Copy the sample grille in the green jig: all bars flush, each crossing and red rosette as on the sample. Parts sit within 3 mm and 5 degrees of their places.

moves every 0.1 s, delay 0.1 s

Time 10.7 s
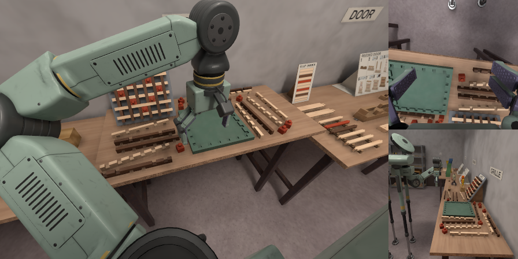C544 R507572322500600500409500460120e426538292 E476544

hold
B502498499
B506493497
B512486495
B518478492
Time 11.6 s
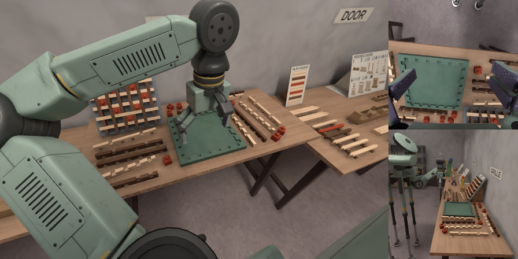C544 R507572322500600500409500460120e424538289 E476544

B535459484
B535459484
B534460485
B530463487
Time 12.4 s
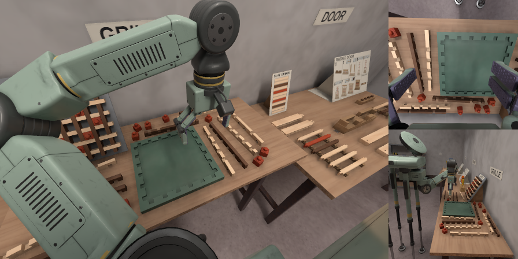C544 R507572322500600500409500460120e425538290 E476544

B507492497
hold
hold
hold
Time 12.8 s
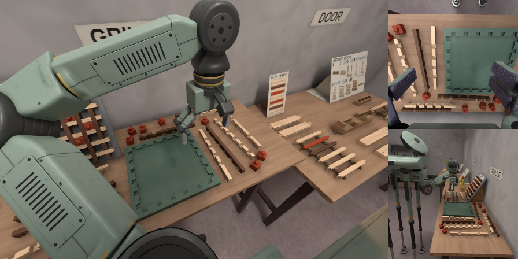C544 R507572322500600500409500460120e426538292 E476544

hold
hold
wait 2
R500502500
R500508500e500508500
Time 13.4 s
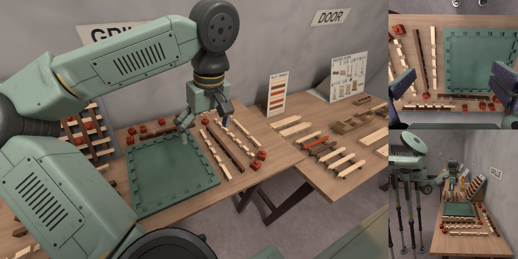C544 R507572322500600500409500460120e426538292 E476544

R500516500e500517500
R500523500e500523500
R500527500e499525500
R500527500e499524500
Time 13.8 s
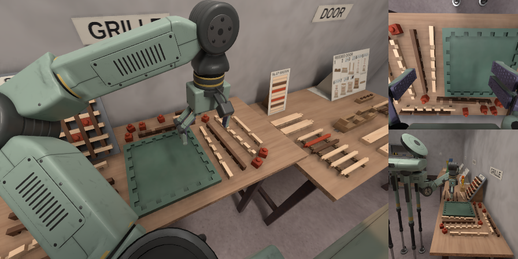C544 R507572322500600500409500460120e426538292 E476544

R500523500e499522500
R500521500e500521500
R500518500e501520500
R500511501e502515499
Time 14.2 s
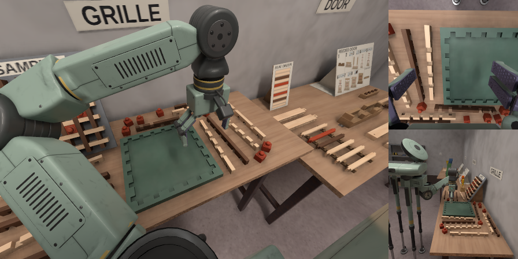C544 R507574322500600500409500460120e426539292 E476544

R500504500e501507500
hold
hold
hold
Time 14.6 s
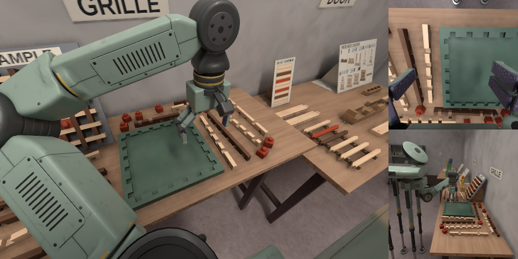C544 R507572322500600500409500460120e426538292 E476544

hold
E505501
E525505
E550510
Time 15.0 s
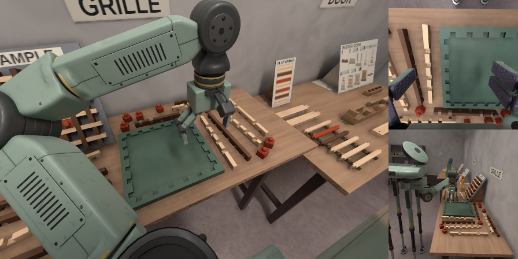C544 R508572322500600500408500461120e427538293 E476544

E566513
E561512
E540507
hold
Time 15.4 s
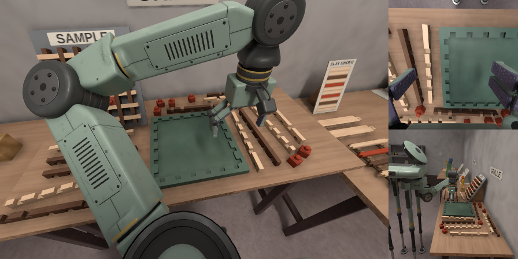C546 R530571317500600500401500484120e445537309 E490547

hold
hold
hold
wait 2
R509502506500499500460
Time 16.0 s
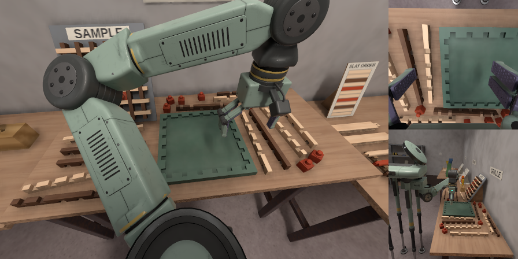C547 R534571316500600500401500488120e448537311 E493547

R521504514500499500460
R535507523500498500460
R546509530500498500460
R553510534501497500460
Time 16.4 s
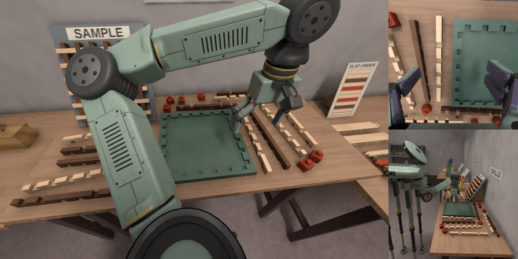C547 R545573323500600499401500486104e456536315 E493547

R557511537501497500460
R557511537501497499460
R556512536501497499460
R546518530501497499460
